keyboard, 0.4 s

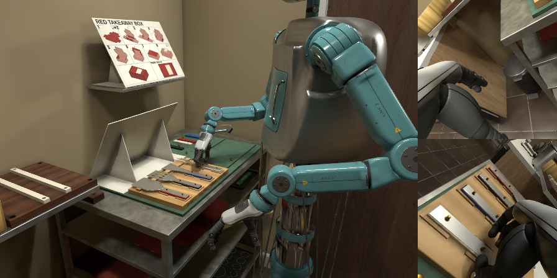R -26 527 1196, -4 100 0, -49 -2 -87, 19, tips 17 23 107, 17 71 107, 7 43 74. L 72 528 678, 0 100 0, 100 0 1, 96, tips 15 12 123, 21 -106 124, 4 -106 125. Base. Camera 1432, 0 32 95, 100 0 0

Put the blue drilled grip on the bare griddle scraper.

R> d2 r61 w17 e7 l1
